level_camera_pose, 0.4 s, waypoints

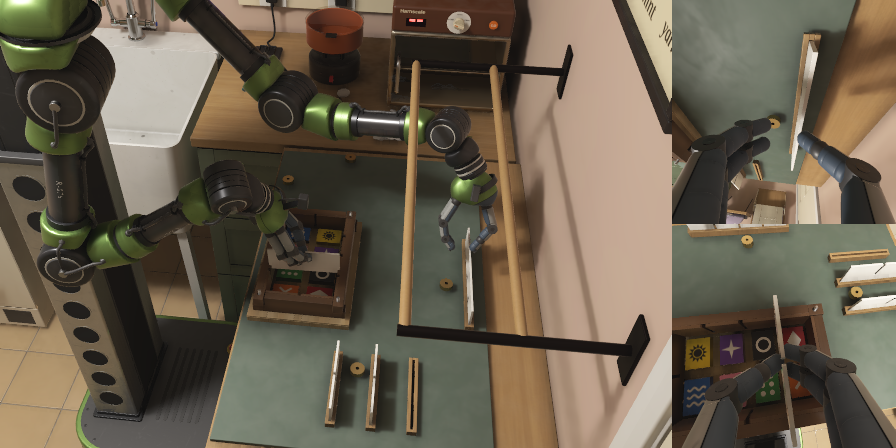R -59 976 930, 48 86 -17, -17 -10 -98, 0, tips 0 -8 144, 12 6 146, -12 6 147. L 263 1001 989, -13 91 -40, 98 7 -16, 28, tips 0 23 145, 12 -22 147, -12 -22 147. Base. Camera 1091, 0 69 72, 100 -1 0
R485744482548586483483490402000t500500500i500500500m500500500 L566750497487591460598507484028t500500500i500500500m500500500 B500500500

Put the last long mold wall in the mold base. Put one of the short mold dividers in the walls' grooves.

R485744482548586483483491402000t500522488i500481489m500479489 L572751497486593467598510485029
